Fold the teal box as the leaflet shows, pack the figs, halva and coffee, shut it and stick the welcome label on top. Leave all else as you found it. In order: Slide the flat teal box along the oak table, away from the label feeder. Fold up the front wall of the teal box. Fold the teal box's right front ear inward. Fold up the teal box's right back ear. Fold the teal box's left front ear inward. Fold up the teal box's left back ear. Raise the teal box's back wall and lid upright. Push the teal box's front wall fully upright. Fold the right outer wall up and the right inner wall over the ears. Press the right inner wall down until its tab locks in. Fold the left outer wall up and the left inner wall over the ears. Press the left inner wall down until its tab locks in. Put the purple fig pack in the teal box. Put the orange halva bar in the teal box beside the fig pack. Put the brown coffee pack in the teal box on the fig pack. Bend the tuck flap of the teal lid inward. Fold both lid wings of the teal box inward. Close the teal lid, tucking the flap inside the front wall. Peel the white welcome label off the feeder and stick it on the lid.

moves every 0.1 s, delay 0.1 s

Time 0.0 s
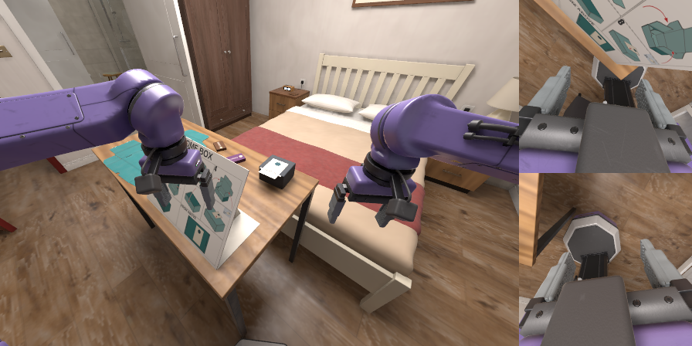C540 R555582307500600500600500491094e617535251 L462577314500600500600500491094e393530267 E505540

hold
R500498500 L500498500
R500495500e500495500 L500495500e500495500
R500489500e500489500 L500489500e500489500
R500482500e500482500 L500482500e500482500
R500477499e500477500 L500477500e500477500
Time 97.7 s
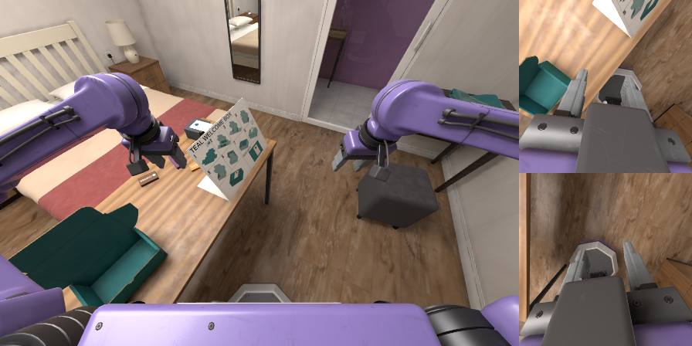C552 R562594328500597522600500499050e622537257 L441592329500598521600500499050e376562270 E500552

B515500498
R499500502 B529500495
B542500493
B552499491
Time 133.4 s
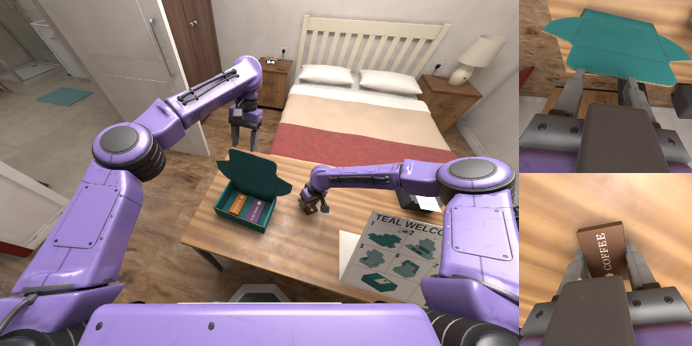C552 R556675342499600503593500535053e604570295 L489605360490597476592500462056e442559307 E500552

R497434494500501500500e515467482
R488442479499504500500e513470482
R478457463499507500500e507473486
R464476452499509499500
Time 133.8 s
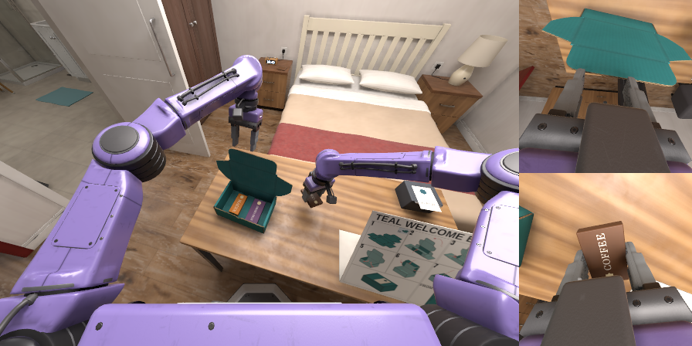C552 R554654338499600503594500533053e609558290 L489605360490597476592500462056e442558307 E500552

R454490452499511500500
R442498462499514500500e464484521
R434500476500518500500e450488528
R429500492500523500500e439490530
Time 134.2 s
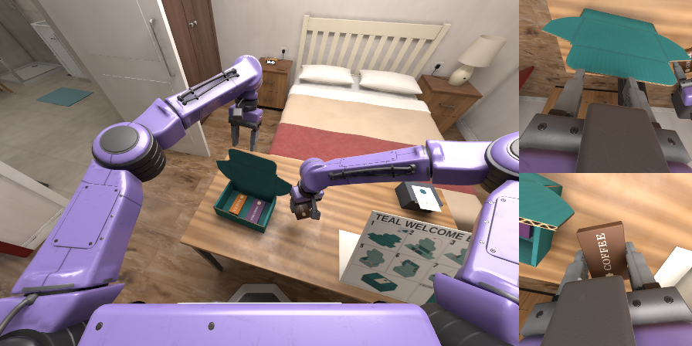C552 R537650324500600503598499519053e604550291 L488605360490597476592500462056e442559307 E500552

R427500504500527501500e432495528
R427500512500530501500e430499523
R429502516500530501500e430505518
R438514519500527501500e437515514
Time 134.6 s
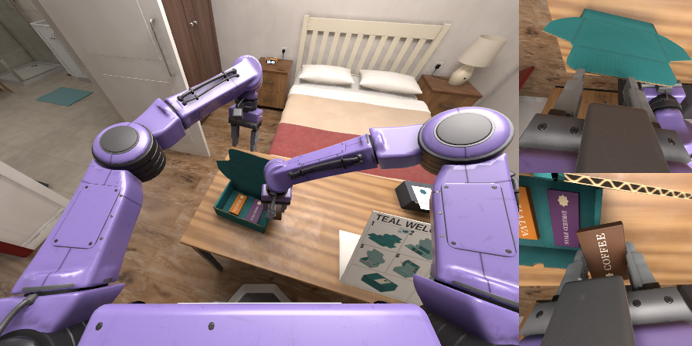C552 R513650325502600502599499486053e581548301 L489605360490597476592500462056e442559307 E500552

R450528520501522501500e446526512
R471543517501514501500e463533510
R488551513501507501500e478536508
R498548508e487533506
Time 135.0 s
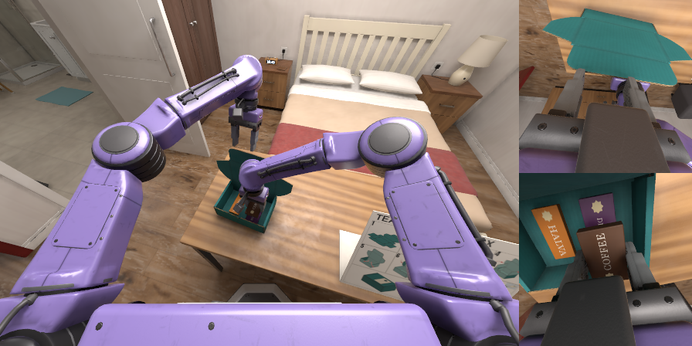C552 R497661331502600502593499463053e561555306 L489605360490597476592500462056e443558307 E500552

R502539504
R501523501
R501511500
hold
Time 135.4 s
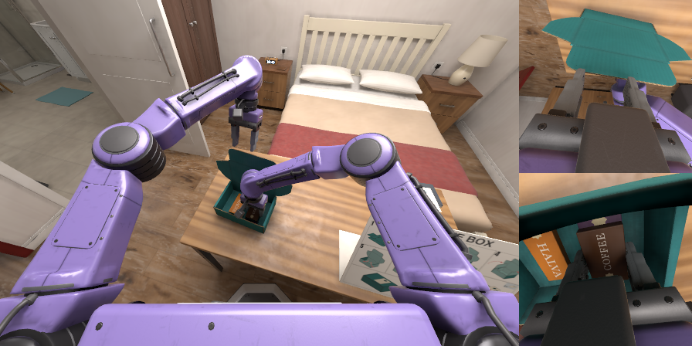C552 R497673332501600502592500462053e557565308 L489605360490597476592500462056e442559307 E500552

hold
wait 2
R500500500
R500500500500500500513 L500500500500500500494
hold
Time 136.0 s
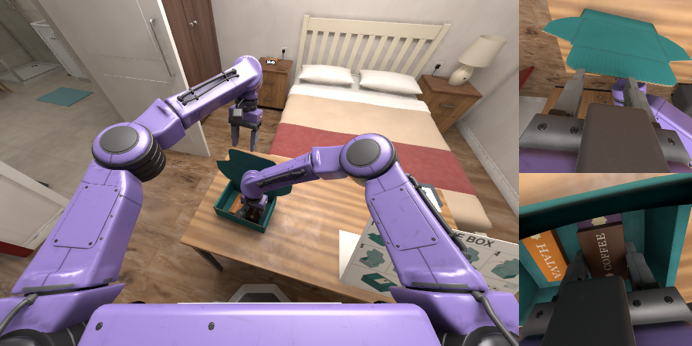C552 R497674332501600502592500462053e557565308 L489605360490597476592500462056e442559307 E500552

hold
hold
R500486500
R500460500e511476497
R508443497502497501500
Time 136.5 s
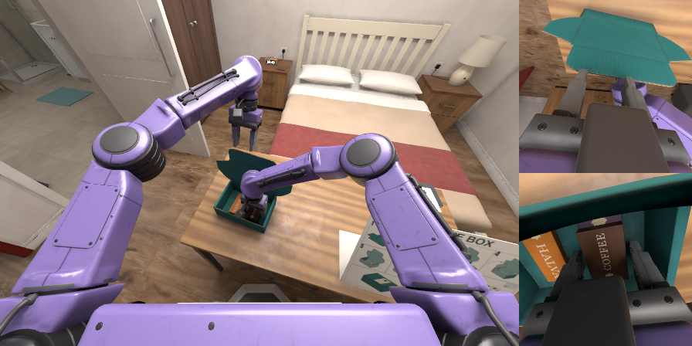C552 R497673332501600502592500462066e557565308 L489605360490597476592500462050e442559307 E500552

R522441489505491502500
R540453480509484502500e550451482 L500502499
R554465473512478503500e562458476 L500507499
R562474470514474504500e572466469 L500510500
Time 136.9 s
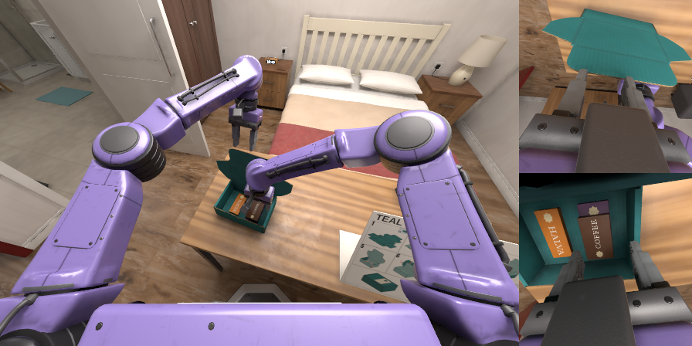C552 R504654330499600508595504470066e569549304 L489605360490597476592500462050e443559307 E500552

R564478469515472504500e580477462 L500510500
R562479478514473505500 L499509495
R559480494513475505500 L495508487
R553481515510478506500 L491507479
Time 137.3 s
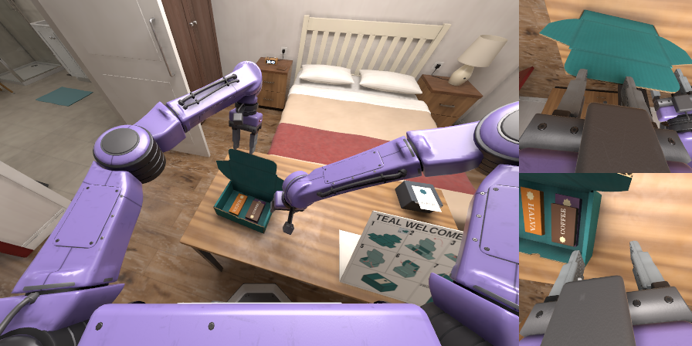C552 R525645320489596524599511503066e595540291 L488608359490597476592500462050e441560307 E500552

R545484532508482506500e558521454 L489508476
R540486543506485506500e542525464 L489510475501500499500
R538487549505487506500e531525473 L489512475503500498500
R531490543504489505500e520520482 L490516477507500497500
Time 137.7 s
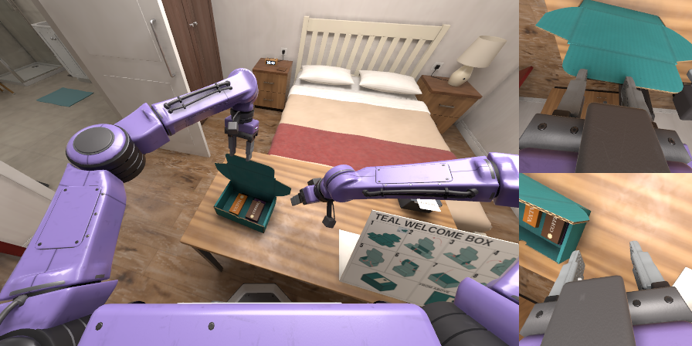C551 R542639329474592530595517527066e618546276 L485610352490597477592500462050e430559307 E500552

R519494527e510512491 L491522481511500496500
Re504505497 L493530485513500494500e459522489
L495536490515500494500e463526490
L497536494514500494500e467527489
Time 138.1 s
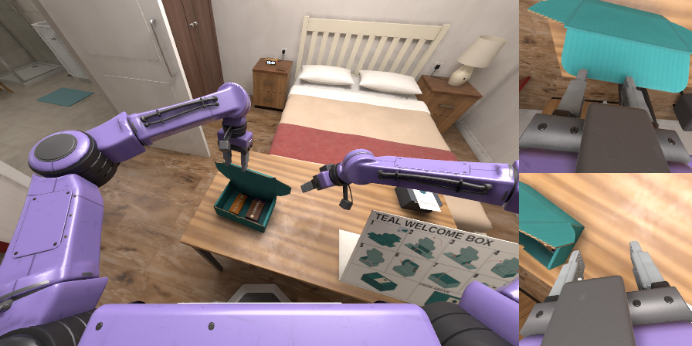C552 R550636339467589531591521537066e623551271 L482614345495599489593500462050e415562304 E500552

L498535497513501494500e475527491
L500534502513501494500
L502532507514500494500
L503526509512500495500
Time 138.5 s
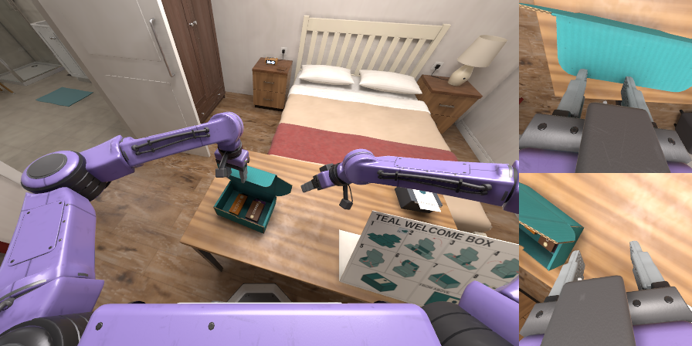C552 R550636339467589531591520537066e623551270 L481627343502600505592500462050e406571300 E500552

hold
L496497496
L487476479501500500500e481488487
L473468479501504498500e468489478
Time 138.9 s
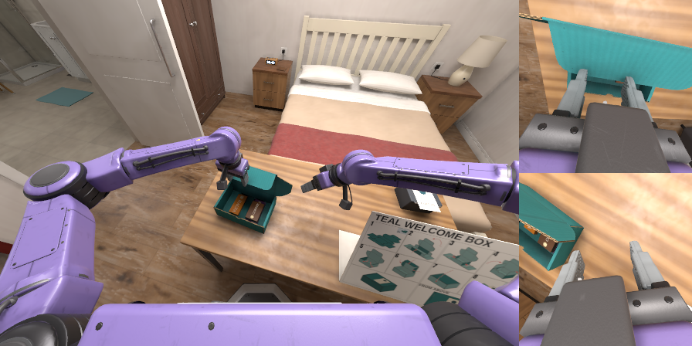C552 R550637339468589531591520537066e623551270 L482633344507599515592500462050e403575298 E500552

L459475494500512495500e460501470
L448489515499519492500
L443500531499524490500
L443505539500526489500
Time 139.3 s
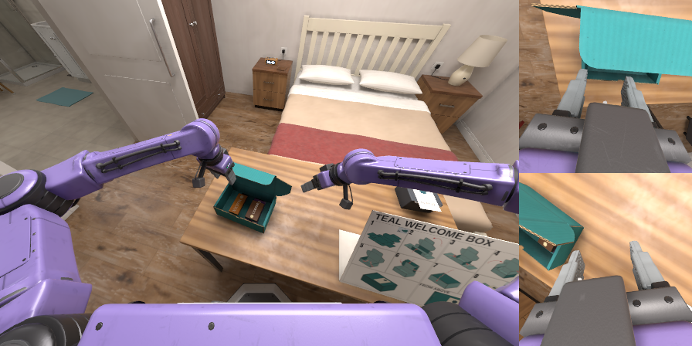C552 R550636339467589531591520537066e623551270 L470623341513598515587496451050e391573290 E500552

L444506540500527488500e485516482
L448507541500526489500e496515494
L453509543501525489500e507516506
L467514547502522491500
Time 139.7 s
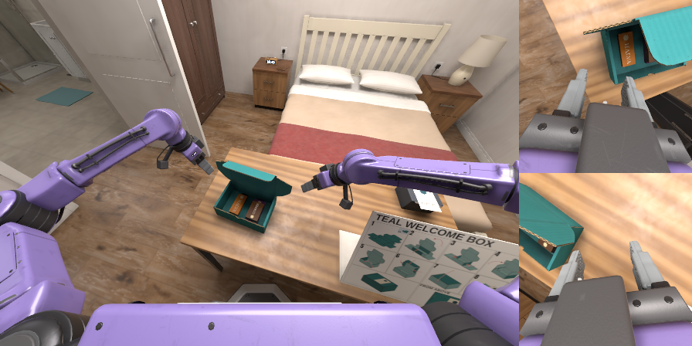C552 R550636339468589531591520537066e623551270 L450625355531595507566484427050e385579283 E500552

L485519551502518492500
L500522553503514494500
L509522553503511495500
L510519544503509497500
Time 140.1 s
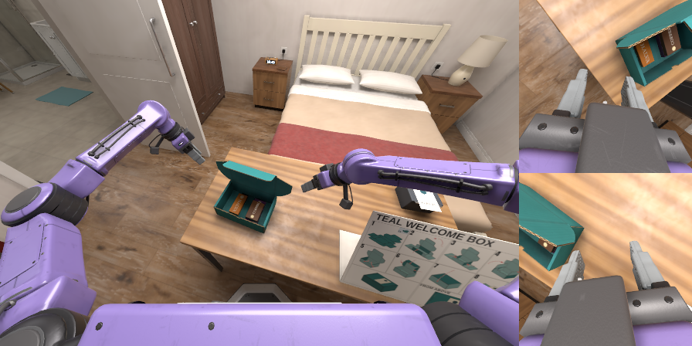C552 R550636339468590531591520537066e623551270 L442631372542591500545479413050e395583292 E500552

L507512526
L504505511
hold
hold
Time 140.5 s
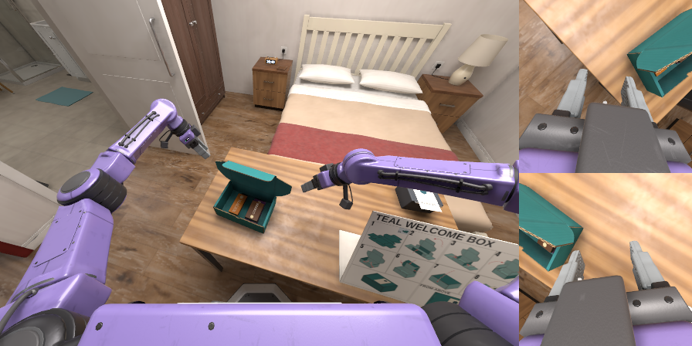C552 R550636339468590531591520537066e623551270 L444636383545589498537479410050e409584301 E500552

L501499500
hold
hold
R501500500
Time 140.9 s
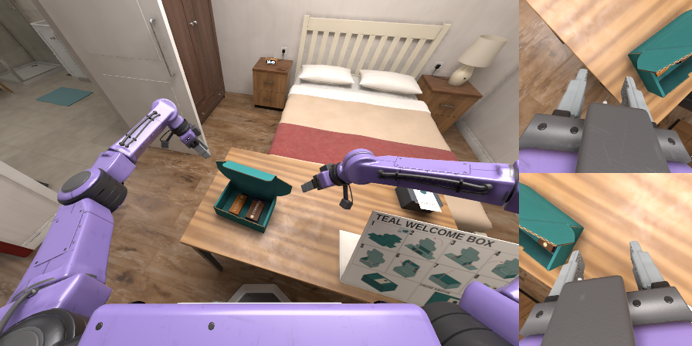C552 R550636339468590531591520537066e623551270 L445636383544590499538480410050e409584301 E500552

hold
hold
hold
R491501507500500500484 L510501499
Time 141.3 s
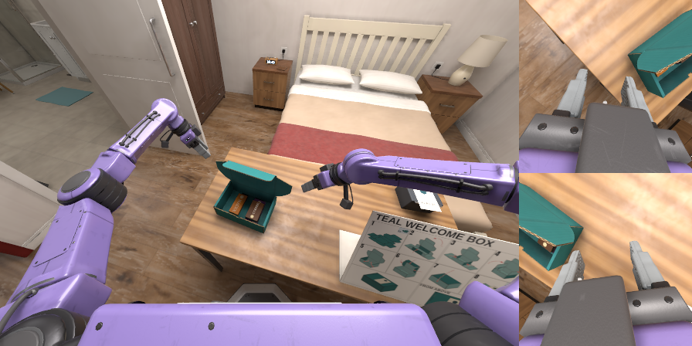C552 R550636339468590531591520537066e623551270 L445636383544590499538480410050e409584301 E500552

R482502513500499500500 L519502496e500506499
R475503514 L524503493
R474503510 L521503490
R479502499 L513501486
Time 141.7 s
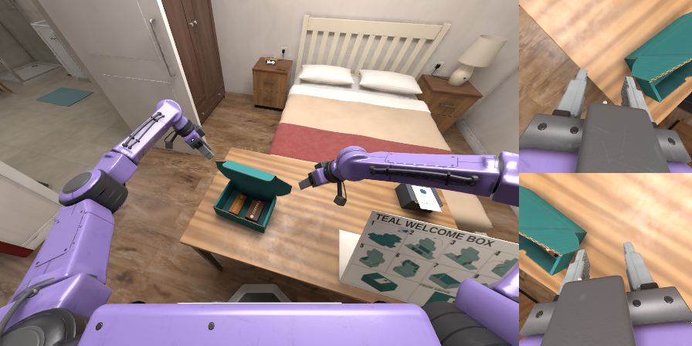C552 R546636343468590530590520538050e619549276 L450636382544590499538480410050e409585301 E500552

R484501489 L504501481
R488501481 L497500478
R489501478e499496499 L493501476
R486503476e497496501 L493503473
